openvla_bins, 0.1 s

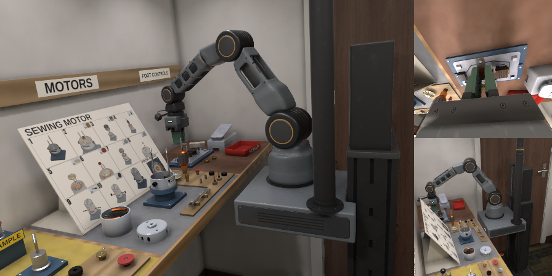R -114 8 1283, 10 97 23, 42 -25 87, 11. Base. Camera 1230, -10 -97 -23

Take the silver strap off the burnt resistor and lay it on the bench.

116 134 128 128 128 128 22 128 128 128
